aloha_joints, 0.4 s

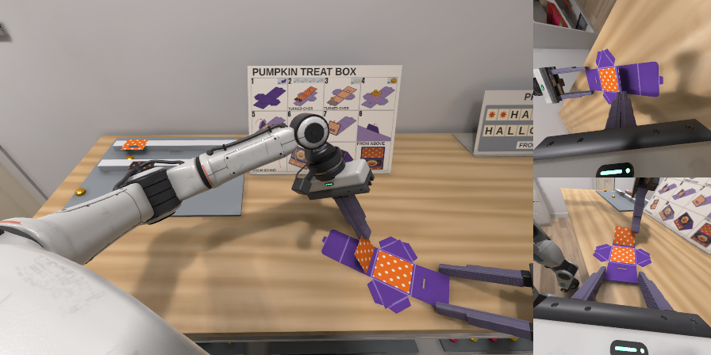R joints 28 30 -15 78 -89 90 -78, 492 -148 18, 0 85 -53, 100 0 0, 75. L joints 53 26 -50 85 80 -79 44, 517 25 46, 1 -60 -80, -2 80 -60, 0. Torso joints 355. Base. Head 31 43. Camera 141 43 499, 63 38 -68, 52 -86 0
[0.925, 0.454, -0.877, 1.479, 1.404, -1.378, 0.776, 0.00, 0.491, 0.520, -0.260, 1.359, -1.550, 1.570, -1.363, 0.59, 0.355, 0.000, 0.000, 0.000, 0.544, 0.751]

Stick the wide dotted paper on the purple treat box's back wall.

[1.082, 0.335, -1.036, 1.432, 1.239, -1.559, 0.947, 0.00, 0.491, 0.520, -0.260, 1.359, -1.550, 1.570, -1.363, 0.55, 0.355, 0.000, 0.000, 0.000, 0.543, 0.751]
